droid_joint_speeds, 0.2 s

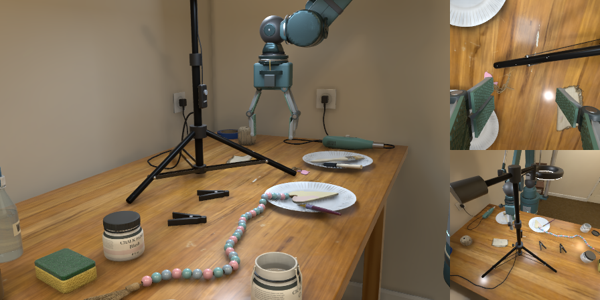R joints -4 14 137 -1 89 -96, 651 38 132, 2 -1 -100, 98 17 1, 110. Torso joints 73. Camera 168 1242 376, 46 -86 -23, -88 -47 -2

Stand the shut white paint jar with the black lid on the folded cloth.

[-0.29, -0.22, 0.06, -0.01, 0.02, 0.37, 0.33, 0.000]
